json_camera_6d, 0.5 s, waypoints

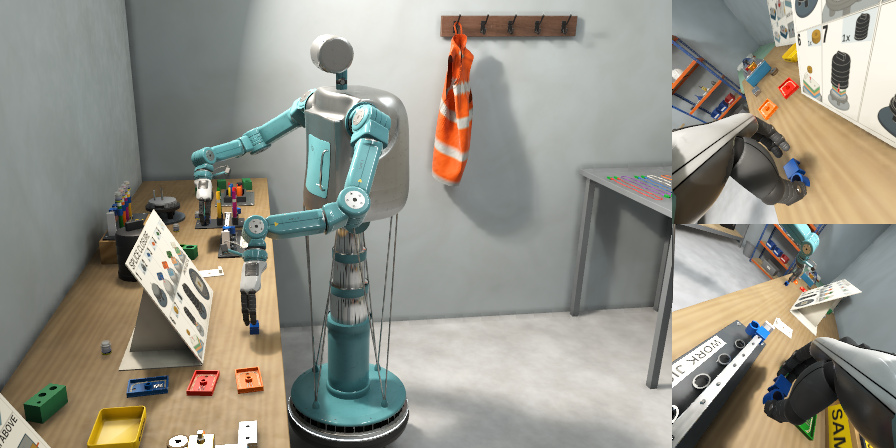R -458 -20 2267, -1 95 32, 5 32 -95, 35, tips 15 22 124, 21 72 125, 4 71 125. L -222 235 1651, 0 95 31, -7 -31 95, 49, tips 15 -14 124, 21 -79 126, 4 -79 125. Base. Camera 1639, 0 -95 -31
{"right": {"position": [-0.458, -0.020, 2.267], "rotation": [0.999, -0.010, 0.052, 0.052, 0.320, -0.946], "gripper": 0.035, "thumb": [0.015, 0.022, 0.124], "index": [0.021, 0.072, 0.125], "middle": [0.004, 0.071, 0.125]}, "left": {"position": [-0.222, 0.235, 1.651], "rotation": [-0.998, 0.023, -0.063, -0.067, -0.307, 0.949], "gripper": 0.049, "thumb": [0.015, -0.014, 0.124], "index": [0.021, -0.079, 0.126], "middle": [0.004, -0.079, 0.125]}, "base": [0.000, 0.000, 0.000]}

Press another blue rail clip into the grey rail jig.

{"right": {"position": [-0.419, -0.040, 2.249], "rotation": [0.775, 0.197, -0.600, -0.631, 0.242, -0.737], "gripper": 0.021, "thumb": [0.016, 0.031, 0.123], "index": [0.020, 0.066, 0.124], "middle": [0.004, 0.069, 0.124]}, "left": {"position": [-0.222, 0.235, 1.651], "rotation": [-0.998, 0.023, -0.063, -0.067, -0.307, 0.949], "gripper": 0.050, "thumb": [0.015, -0.014, 0.124], "index": [0.021, -0.079, 0.126], "middle": [0.004, -0.079, 0.125]}, "base": [0.000, 0.000, 0.000]}
